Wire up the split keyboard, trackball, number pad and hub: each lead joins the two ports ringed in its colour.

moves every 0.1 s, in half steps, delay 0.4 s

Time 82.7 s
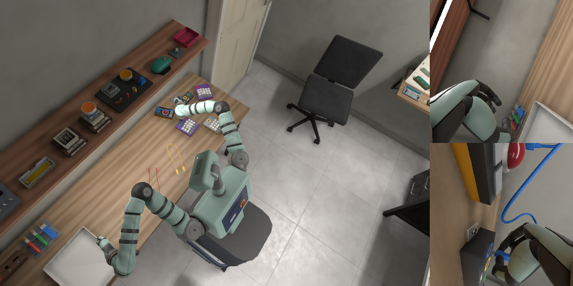C561 R483869526544556570418494556000t512531591i516545593m505538552e544803467 L411819283455589501562533429014t514479590i514442591m505464562e454779333

R501506502
R502504499
Rt503509495i502489492
Rt503511494i502487491
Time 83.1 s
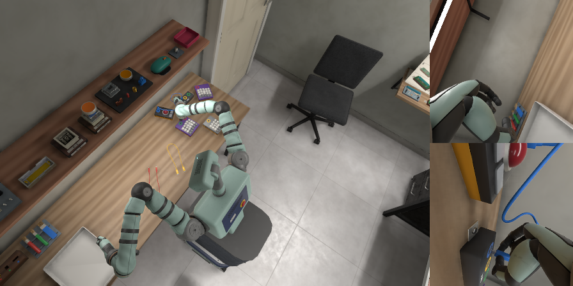C561 R483869527544556570418494556000t512531591i516545593m505538552e544803467 L412819283455589501562533429014t514479590i514442591m505464562e454779333

Rt504513493i503486489
Rt504514492i504485488
Rt504516491i504484487
Ri504483487
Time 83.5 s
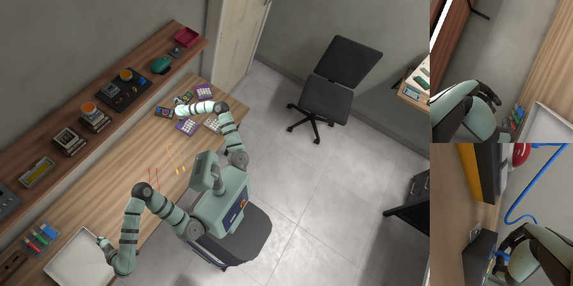C561 R483870527544556570418494556000t512531590i516545593m505538552e543804467 L412819283455589501562533429014t514479590i514442591m505464562e454779333

R504498500
R506498501
R504500500
R504500500
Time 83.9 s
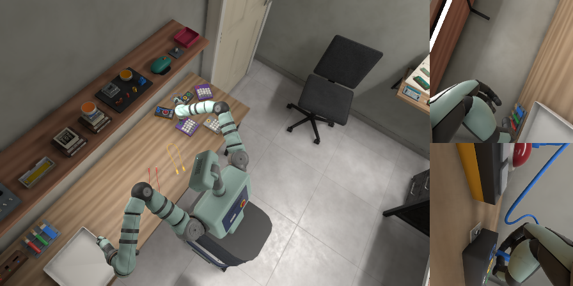C561 R483870527544556570418494556000t511531590i516545592m505538552e543804467 L411819283455589501562533429014t514479590i514442591m505464562e453779333

hold
hold
R504496500
R504494500
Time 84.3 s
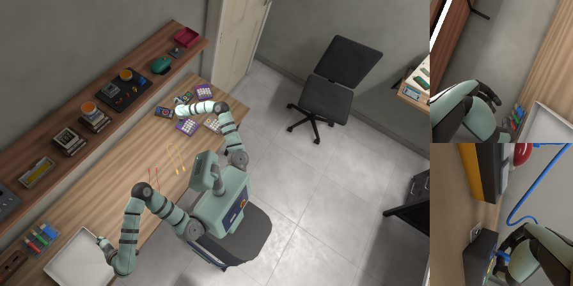C561 R483870527544556570418494556000t511531590i516544592m505538552e544804467 L411819283455589501562533429014t514479590i514442591m505464562e454779333

R504494500
hold
hold
R503500498
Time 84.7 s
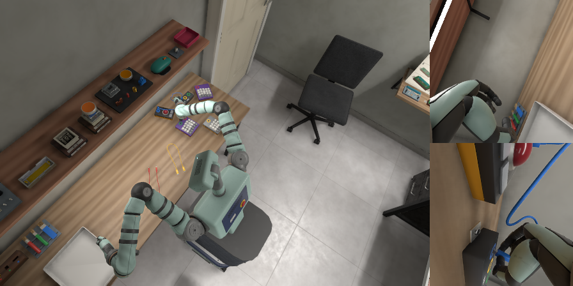C561 R483870528544556570418494556000t511531590i516544592m505538552e544804467 L411819283455589501562533429014t514479590i514442591m505464562e453779333

R504504500
hold
hold
hold
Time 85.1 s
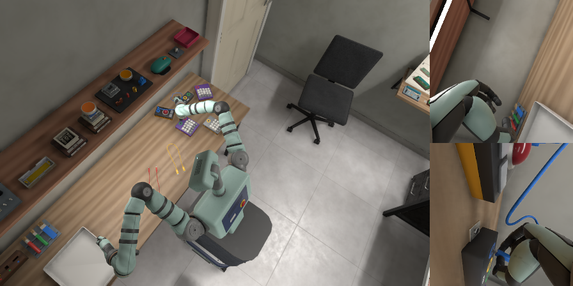C561 R483870528544556570418494556000t511531590i516544592m505538552e544804467 L411819283455589501562533429014t514479590i514442591m505464562e454779333

R502502496i503484488
R502502492t504514493i503485490
R502504492t504513493i503486490
R502504492t504512494i503486490
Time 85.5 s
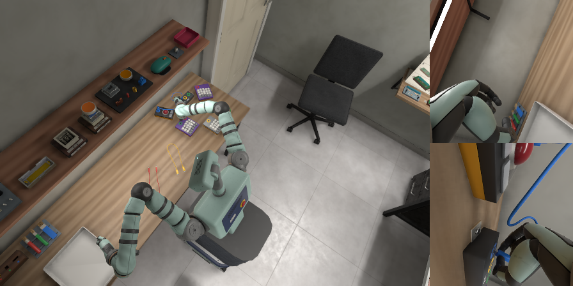C561 R483870528544556570418494556000t511532590i516544592m505538552e544804467 L411819283455589501562533429014t514479590i514442591m505464562e454779333

R502504492t505511494
R502506492i503486491
Rt504510495
Ri503486491
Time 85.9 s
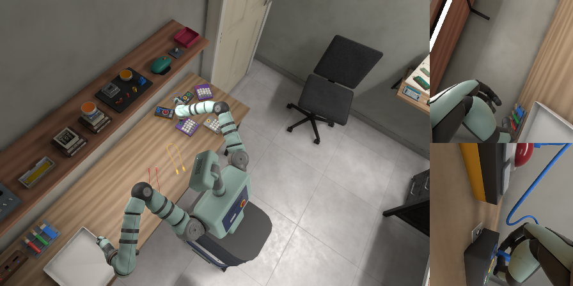C561 R483871527544556570418494557000t510532590i516545592m505538552e543804467 L412819283455589501562533429014t514479590i514442591m505464562e453779333

hold
hold
R502502492t504508496i503487491
R502500492i503488491
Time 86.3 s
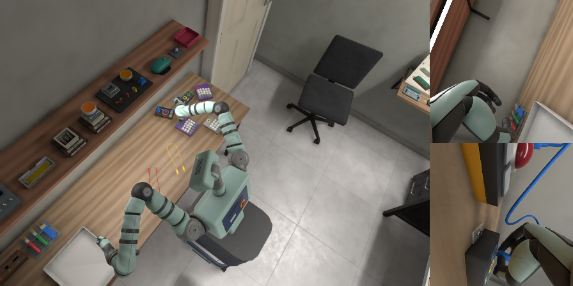C561 R483871527544556570418494557000t510532590i515545593m505538552e543804467 L412819283455589501562533429014t514479590i514442591m505464562e453779333

R499500491t504507497i503488492
hold
hold
Ri503488492
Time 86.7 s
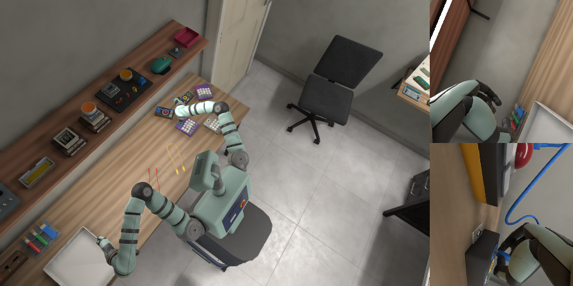C561 R483871527544556570418494557000t510532590i515546593m505538552e543804467 L412819283455589501562533429014t514479590i514442591m505464562e453779333

Rt503506497
hold
Rt504507497i503487491
R501500494t504508496
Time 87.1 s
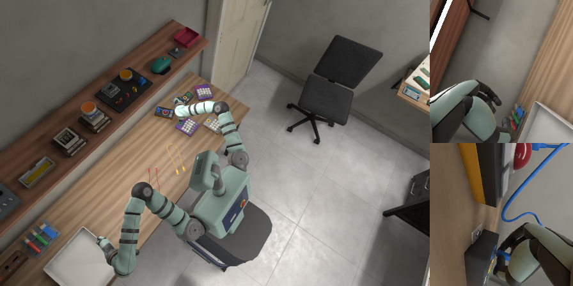C561 R483870526544556570418494557000t511532590i515546593m505538552e543804467 L412819283455589501562533429014t514479590i514442591m505464562e453779333

R502500496i503487490
R503502498
R503506498
R504508495
R503508493
hold
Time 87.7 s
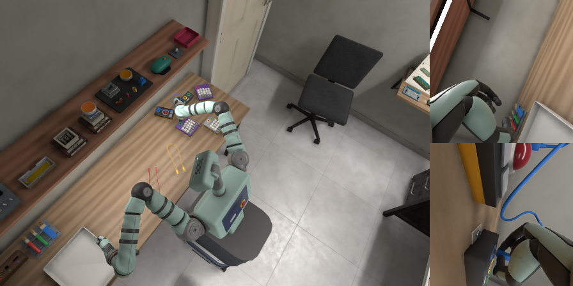C561 R483870526544556570418494556000t511532590i515546593m505538552e543804467 L412819283455589501562533429014t514479590i514442591m505464562e453779333

R501508494
hold
hold
hold
